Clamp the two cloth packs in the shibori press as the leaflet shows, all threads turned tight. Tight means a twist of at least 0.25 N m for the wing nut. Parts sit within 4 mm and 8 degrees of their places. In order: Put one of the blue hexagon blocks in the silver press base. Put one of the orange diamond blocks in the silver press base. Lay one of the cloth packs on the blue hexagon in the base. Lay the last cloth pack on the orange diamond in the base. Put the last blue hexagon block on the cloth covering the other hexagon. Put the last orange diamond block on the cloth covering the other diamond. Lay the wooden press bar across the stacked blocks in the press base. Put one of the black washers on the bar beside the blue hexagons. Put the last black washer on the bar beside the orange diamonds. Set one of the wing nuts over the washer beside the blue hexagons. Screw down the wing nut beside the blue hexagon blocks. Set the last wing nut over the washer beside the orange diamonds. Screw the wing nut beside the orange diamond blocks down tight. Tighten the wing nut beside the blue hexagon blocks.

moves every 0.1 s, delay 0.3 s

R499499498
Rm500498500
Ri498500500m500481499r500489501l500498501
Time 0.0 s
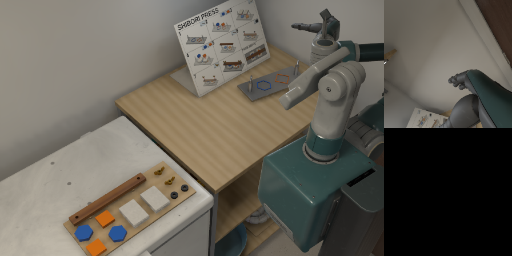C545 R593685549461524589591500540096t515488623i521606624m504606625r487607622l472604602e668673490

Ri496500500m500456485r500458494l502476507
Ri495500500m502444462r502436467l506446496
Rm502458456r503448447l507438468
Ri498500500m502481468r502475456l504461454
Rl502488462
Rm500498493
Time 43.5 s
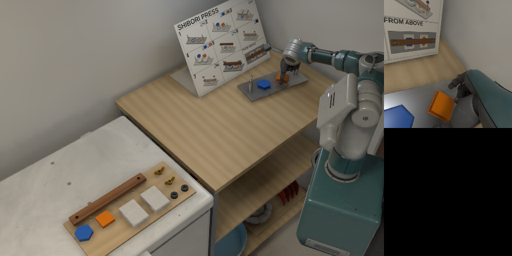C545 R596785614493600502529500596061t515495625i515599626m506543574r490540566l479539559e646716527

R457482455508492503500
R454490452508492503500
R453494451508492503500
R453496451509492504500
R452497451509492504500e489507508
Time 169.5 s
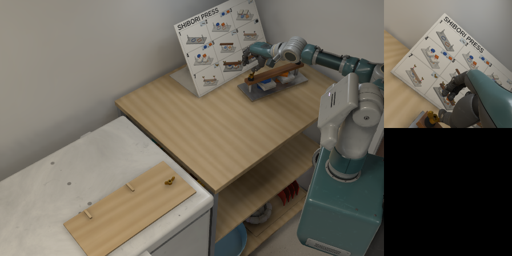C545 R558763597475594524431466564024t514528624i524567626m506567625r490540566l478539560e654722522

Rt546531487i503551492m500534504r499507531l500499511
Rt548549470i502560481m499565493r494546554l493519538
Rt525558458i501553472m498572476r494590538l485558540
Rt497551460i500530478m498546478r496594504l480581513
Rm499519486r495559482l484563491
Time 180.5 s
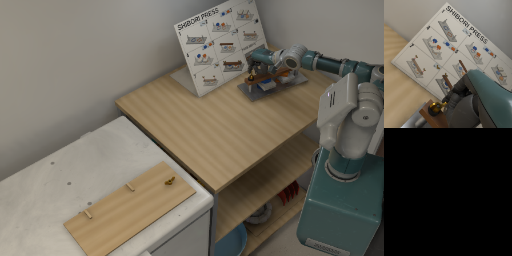C545 R561772600474594523431465564000t521544580i516553626m506544574r490540566l478539560e654723522

R505499496i500497499
R504499495i500496499
R504499495i501495499
R505499495
R505500494
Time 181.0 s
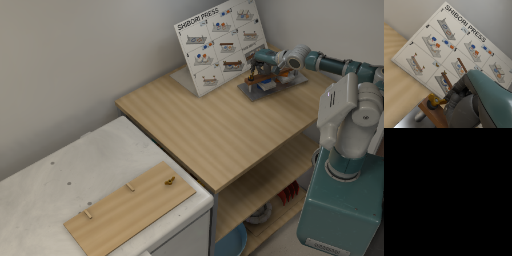C545 R564772599474594523432465564000t521544580i516554626m506544574r490540566l478539560e656723520

R504500493i501493498
R503500493i501492498
R499499500i501491497
Ri501490497
Ri502490496
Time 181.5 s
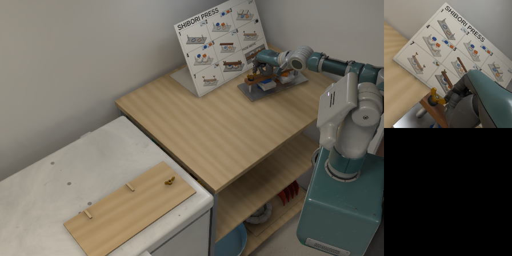C545 R565772598474594524432465564000t521544580i516554626m506544574r490540566l478539560e658723518

hold
Ri501493497
Ri501495498
R497500497
R491500499500500499500i501495498
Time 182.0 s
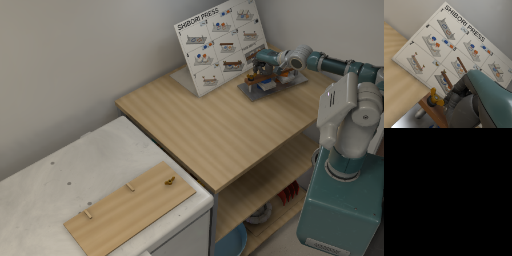C545 R565772599475594523432465564000t521544580i517547624m506544574r490540566l478539560e657723519

R488496500
R489489499
R493485500497500496500i500497499
R495486501490500489500i499500500
R495490501485500484500i499504502
R494492500484500483500
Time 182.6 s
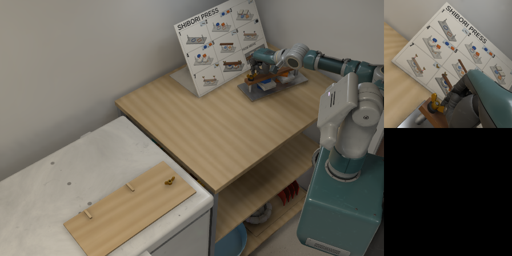C545 R561770599476594523431467564000t521544580i518543622m506544574r490540566l478539560e654722522

R495494499487500486500i499504502
hold
R500498498
hold
hold
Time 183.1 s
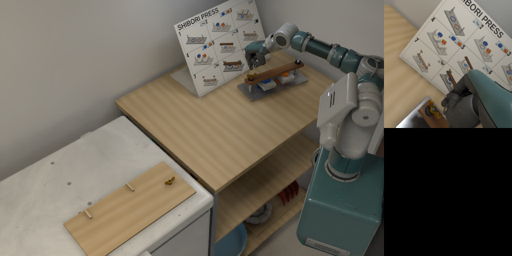C545 R559766599500600500427500568000t521544580i517547624m506544574r490540566l478539560e642719530

hold
hold
Rt500501508i499510503m500500504
Rt498492529i499527505m499503522
Rt496468542i502542503m499524542
Rt495450535i505548498m500548544l501500500
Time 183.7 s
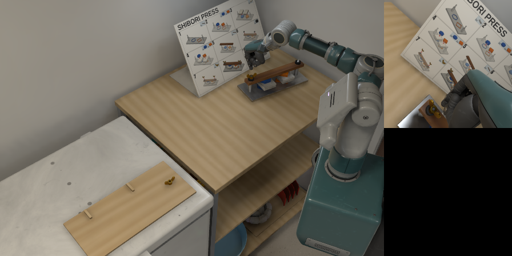C545 R560766599500600500427500568000t521544580i517547624m506544575r490540566l478539560e642719530

Rt496452516i505531497m501558528
Rt498472501i503520496m501536510
Rt499488497i503509497m501520500
hold
hold
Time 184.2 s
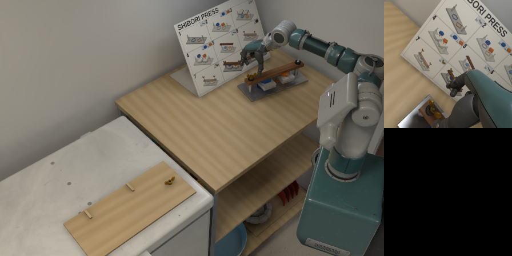C545 R560766599500600500427500568087t516495625i521599626m506594626r490540566l478539560e642719530

Ri501503499m500502500
hold
R500498498t500506502i501500500m500497501
R498492494501500501500t500512501i500494500m500491500
R494484488502500502500t500516501i500489500m500488500
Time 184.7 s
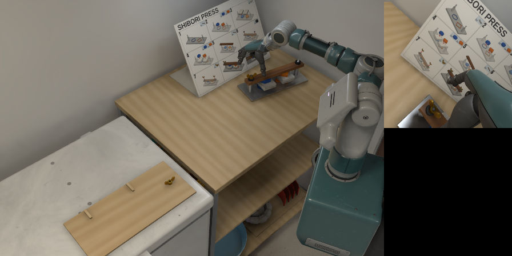C545 R560766599500600500427500568096t515488623i523603625m506606625r490540566l478538560e642719530

R486484472505500505500m500489500
R477488457507501508500t500510499i500491499m500488500e515505490
R471494445509501510500t500512500i500488500m500488500
R468497442510501511500t500514500i500487500m500488500
R467501440510501511500t500513500i500487500m500488500
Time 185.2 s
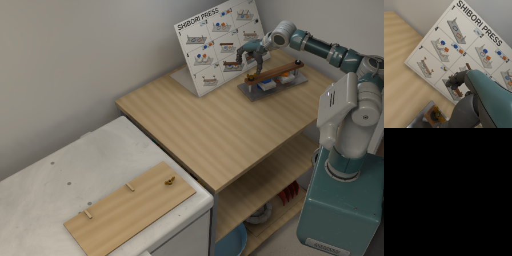C545 R554761590494600507428491569071t515505624i523591625m506592625r490540566l478538560e646720527

R466501440510502511500t500510500i500488500m500488500
R465503441509501509500t500508500i500490500m500488500
R465504441507501508500t500501500i500499500m500498500l500501499
R465506442505501506500t500498500i500499500m500499500l500501500
R465508443503502504500t500502500i500498500m500498500
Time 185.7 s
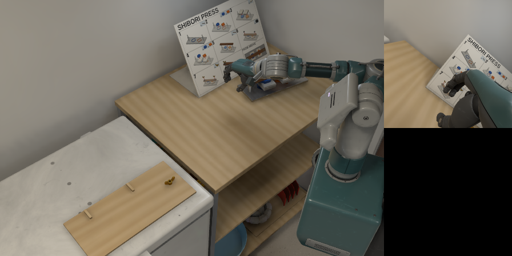C545 R536760560476594525433465566035t515522624i523571625m506572625r490540566l478538560e647720526

R465510443t500504499m500496499l501500500
R465511443499501499500t500501500i500499500m500499500
R465513444496501497500t500501500i500499500m500499500
R465514445494502495500t500505499i500497499m500497499r500501499l500500499
R465515446492502493500t500499500i501500500m501500500r500501500l500499500
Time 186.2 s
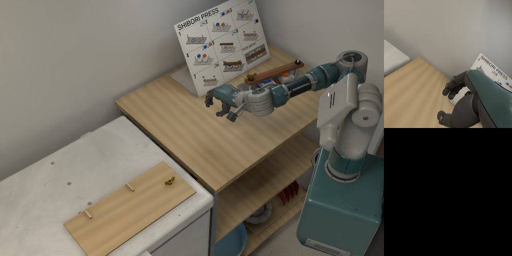C545 R517765531471591530437458566029t515525624i523569625m506569625r490540566l479539560e621719538

R465517446491501491500t500504500i500498500m500498500l500500499
R465518446490501490500t500498501i500501501m500501501r500500501l500500501
R466519446489501490500e428484481
R467518448489501490500i500501500e435481477
R468515451490501491500
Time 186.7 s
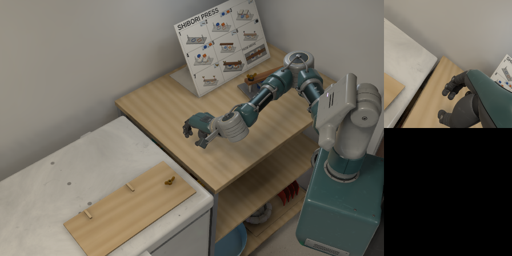C545 R499774503484597517435477572025t515527624i524567625m506567625r490541566l478539559e581723537

R474515458491500492500
R480510468494500495500
R490505482496500497500
R497502492
hold
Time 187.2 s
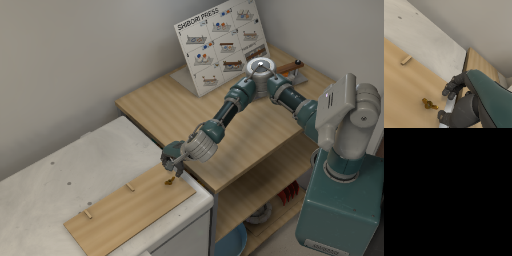C545 R485782480499600501434498575028t515525624i524568625m506568625r490540566l478539560e554721525

hold
hold
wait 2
R501500500
hold
hold
